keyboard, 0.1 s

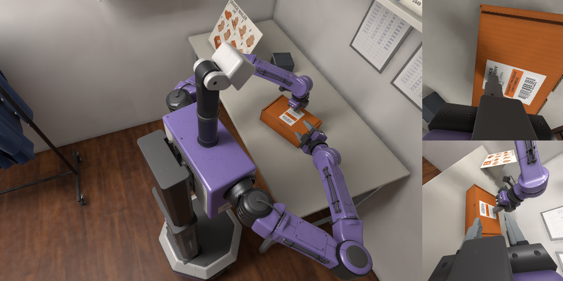R 397 873 665, -12 36 93, 40 -83 37, 50. L 441 986 873, 21 96 19, -70 28 -65, 0. Base. Camera 1086, 1 82 57, 100 -1 0

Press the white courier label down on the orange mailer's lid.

R> r1 s2
